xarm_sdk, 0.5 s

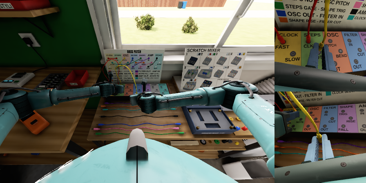R 491 1 135, 77 21 -61, 26 -97 0, 10. L 605 120 97, 77 -19 -61, -25 -97 0, 9. Base. Head 0 46. Camera 110 0 559, 70 0 -72, 0 -100 0
right.set_servo_cartesian([490.6, 0.5, 135.3, -179.8, -52.6, 15.0])
right.set_gripper_position(75)
left.set_servo_cartesian([605.0, 119.6, 97.4, -179.6, -52.7, -14.7])
left.set_gripper_position(73)
base.move(0.0, 0.0, 0.0)
head.move(-0.1, 45.9)

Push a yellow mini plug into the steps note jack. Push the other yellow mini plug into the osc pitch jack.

right.set_servo_cartesian([490.7, 0.3, 135.3, -179.8, -52.6, 15.0])
right.set_gripper_position(3)
left.set_servo_cartesian([604.5, 118.9, 81.7, -179.6, -52.7, -14.7])
left.set_gripper_position(3)
base.move(-0.1, 0.0, 0.0)
head.move(0.0, 45.8)
